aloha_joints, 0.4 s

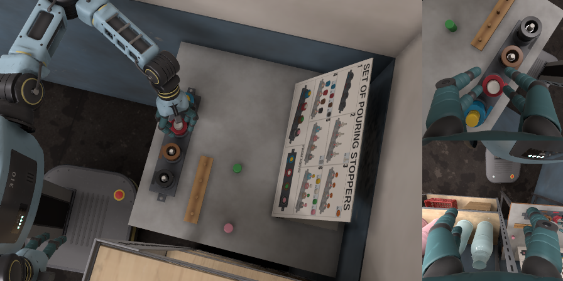R joints 106 42 -54 132 -46 113 -167, 234 -133 348, 0 0 -100, 0 100 0, 112, tips 19 -66 131, 19 66 131, -19 66 131, -19 -66 131. L joints 23 85 -31 121 -85 63 -123, 421 284 99, 20 -38 -91, -89 -46 0, 37, tips 19 27 131, 19 -27 131, -19 -26 131, -19 26 131. Torso joints 685. Base. Camera 573 -37 1295, -5 24 -97, 99 16 -1
[0.400, 1.489, -0.545, 2.105, -1.477, 1.107, -2.145, 0.33, 0.019, 0.027, 0.131, 0.019, -0.027, 0.131, -0.019, -0.026, 0.131, -0.019, 0.026, 0.131, 1.858, 0.739, -0.944, 2.307, -0.807, 1.973, -2.909, 1.00, 0.019, -0.066, 0.131, 0.019, 0.066, 0.131, -0.019, 0.066, 0.131, -0.019, -0.066, 0.131, 0.685, 0.000, 0.000, 0.000]

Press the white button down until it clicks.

[0.441, 1.386, -0.540, 2.000, -1.512, 1.191, -2.191, 0.33, 0.019, 0.027, 0.131, 0.019, -0.027, 0.131, -0.019, -0.026, 0.131, -0.019, 0.027, 0.131, 1.859, 0.740, -0.943, 2.308, -0.806, 1.973, -2.908, 1.00, 0.019, -0.066, 0.131, 0.019, 0.066, 0.131, -0.019, 0.066, 0.131, -0.019, -0.066, 0.131, 0.685, 0.000, 0.000, 0.000]
